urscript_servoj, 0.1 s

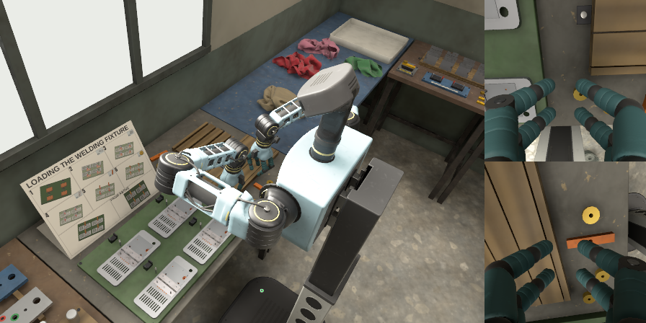R joints 77 68 -103 133 -111 76 80, 328 -219 69, 0 0 -100, -98 20 0, 25, tips 19 -21 131, 19 21 131, -19 20 131, -19 -20 131. L joints 91 8 -112 104 -95 69 5, 339 -38 69, 0 0 -100, -5 -100 0, 21, tips 19 19 131, 19 -19 131, -19 -19 131, -19 19 131. Torso joints 765. Base. Camera -126 741 1139, 35 -62 -70, -81 -57 10
servoj([1.3439, 1.1861, -1.7962, 2.3238, -1.9391, 1.3185, 1.3921]) # right
rq_move(197) # right
set_thumb([0.019, -0.021, 0.131]) # right
set_index([0.019, 0.021, 0.131]) # right
set_middle([-0.019, 0.020, 0.131]) # right
set_ring([-0.019, -0.020, 0.131]) # right
servoj([1.5799, 0.1319, -1.9537, 1.8186, -1.6607, 1.1989, 0.0854]) # left
rq_move(207) # left
set_thumb([0.019, 0.019, 0.131]) # left
set_index([0.019, -0.019, 0.131]) # left
set_middle([-0.019, -0.019, 0.131]) # left
set_ring([-0.019, 0.019, 0.131]) # left
set_torso([0.765])
set_base([0.000, 0.000, 0.0000])

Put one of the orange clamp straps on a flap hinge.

servoj([1.3440, 1.1887, -1.7965, 2.3246, -1.9393, 1.3178, 1.3901]) # right
set_index([0.019, 0.022, 0.131]) # right
set_middle([-0.019, 0.021, 0.131]) # right
set_ring([-0.019, -0.021, 0.131]) # right
servoj([1.5798, 0.1302, -1.9535, 1.8185, -1.6616, 1.1993, 0.0888]) # left
rq_move(208) # left
set_thumb([0.019, 0.019, 0.130]) # left
set_ring([-0.019, 0.019, 0.130]) # left
set_base([0.000, -0.001, -0.0002])
